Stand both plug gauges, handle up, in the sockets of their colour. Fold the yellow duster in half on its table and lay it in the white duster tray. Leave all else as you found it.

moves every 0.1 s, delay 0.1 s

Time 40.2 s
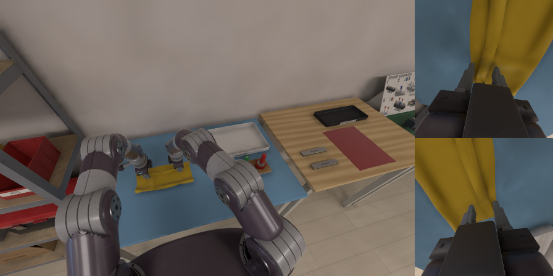C546 R461700383497599513480487597042e494594336 L414698374497599513520513403042e426588324

R518501508488500498500 L473501495488500497500
R514501506490500498500 L479502495490500498500
R511504504493500499500 L486504496494500499500
R508506502496500499500 L492506498496500499500
R505505501 L497504499
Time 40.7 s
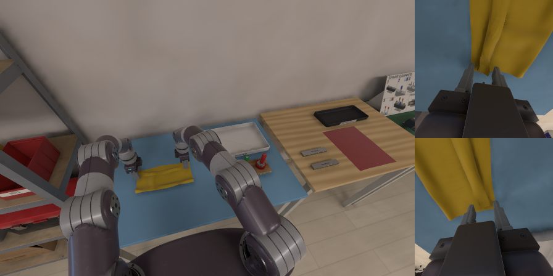C547 R468701387500600496479504598042e497601341 L403699372501600496520496402042e421596325

hold
R501499499
hold
hold
R501502499 L502502499
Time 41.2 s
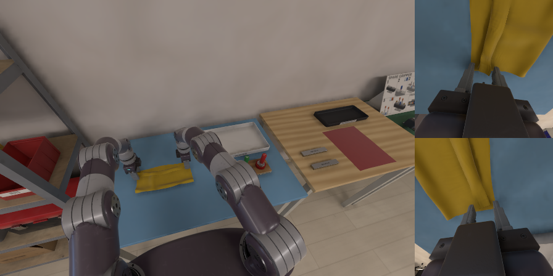C546 R468702387501600494479506598042e498604341 L402701372501600494520494402042e420599325

R501504499 L503505500
R501505499 L503505500
R501503499 L502502500
R501502501 L502502500
R501501502500500500492 L501501502500500500492
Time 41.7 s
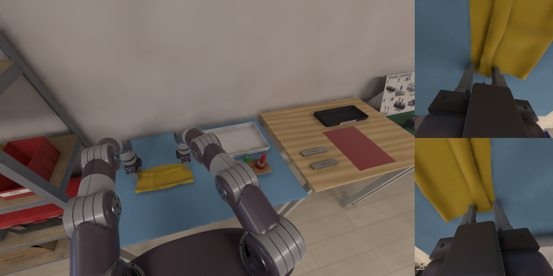C546 R468704387501600494479506598042e498606342 L402702372501600494521494402042e420600326

R501501503 L501501503
R500499504501500500492 L501501503500500500492
R500499503 L500500503
R500500502501500501490 L500500502501500500492
R500501501501500501490
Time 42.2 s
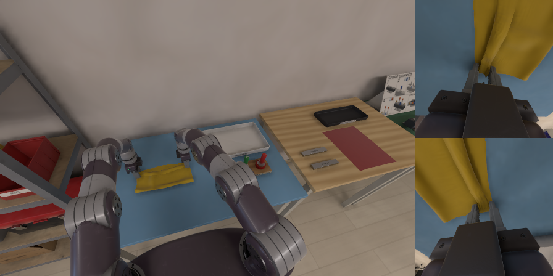C546 R468705389501600495479505598016e498608342 L402702374501600495521495402018e420602326

L501500500501500501500
R501501499
R501501499
hold
R501500499500500500503
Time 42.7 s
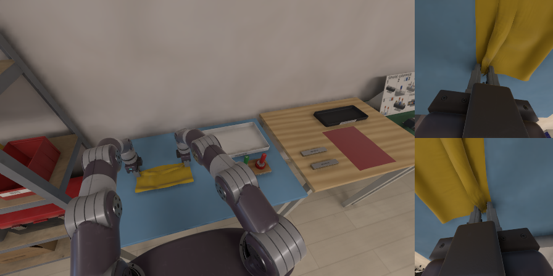C546 R468705389500600496479504598016e498608342 L402702374500600496521496402018e420601326

hold
R500499500 L500498501501500499500
R500497501501500500490 L500496502502500499491
R500497502502500500490 L500496502502500500491
R501497501502500500495 L501497501502500501495
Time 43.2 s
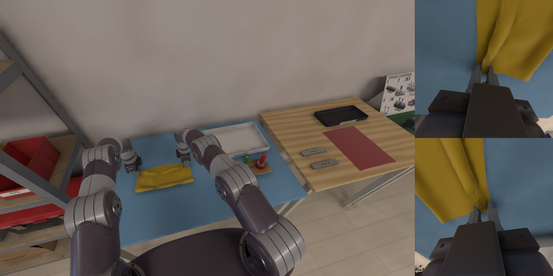C547 R468705390501600497479503598008e498607342 L402702375501600497521497402007e420600325

L501498500
hold
R501501500
R501500501 L500497500
R504495502501500500500 L498492502501500500500
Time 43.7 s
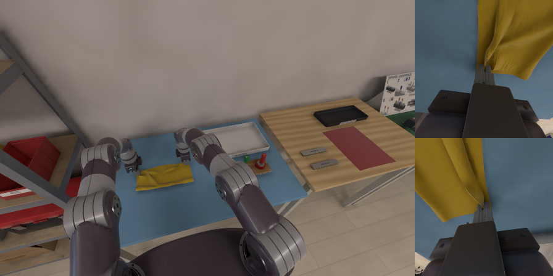C546 R468704390501600498479502598003e498606342 L402701375500600498521498402003e420600326

R506490503503500500500 L495488504502500500500
R507488504503500501500 L494487504503500500500
R506489504503500501500 L494489504503500501500
R504493503
L499497500
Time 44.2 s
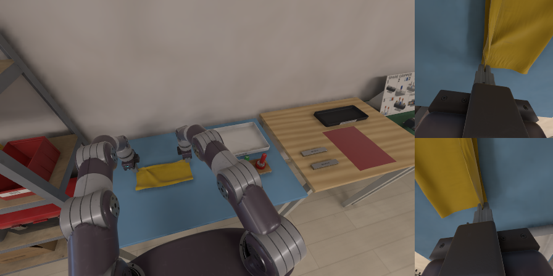C546 R470699392499600502479498598002e499601342 L399696377500600502521502402003e419596325

L500499499
hold
hold
hold
R503491492 L502491493
R505482485 L504481485
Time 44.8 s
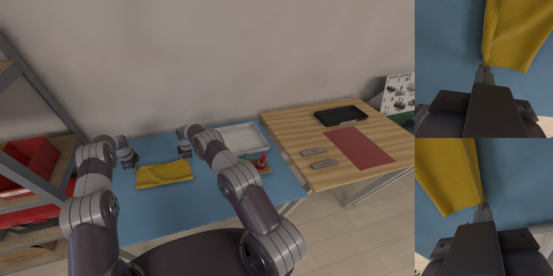C546 R470699393500600502479498598002e499601342 L399696377500600502521502402003e419596324

R507471475 L505470475
R508466468 L507465468
R509467463 L508467463
R509473461 L508472461
R509479460 L508479460
